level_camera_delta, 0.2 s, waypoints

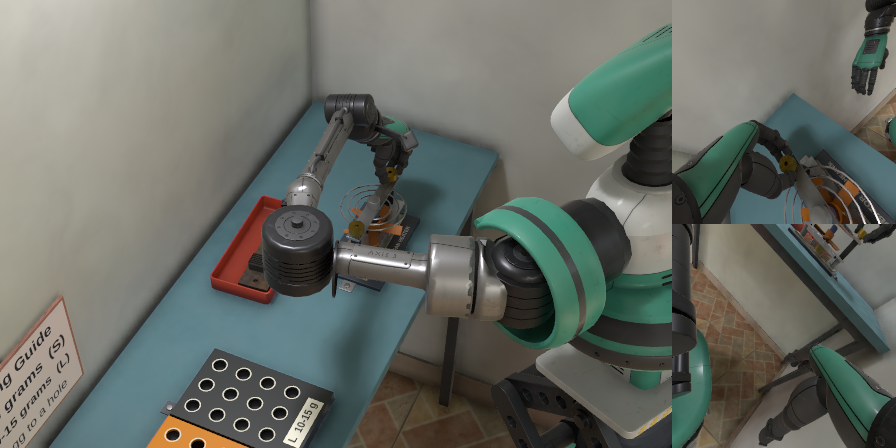R 465 1430 1321, 0 100 1, -99 0 17, 96, tips 15 -12 123, 21 106 124, 4 106 125, -12 107 122, -28 104 102. L 93 1205 1360, -1 100 0, -59 -1 -81, 18, tips 15 -30 124, 23 -64 125, 6 -63 125, -10 -41 56, -22 -41 52. Base. Camera 2123, 0 70 71, 100 0 0

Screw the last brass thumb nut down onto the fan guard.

R500500500t500500500m500500500r500500500l500500500 L501499500500553499485t502482494i499509497m500507497r499499499l500499499 B500500500
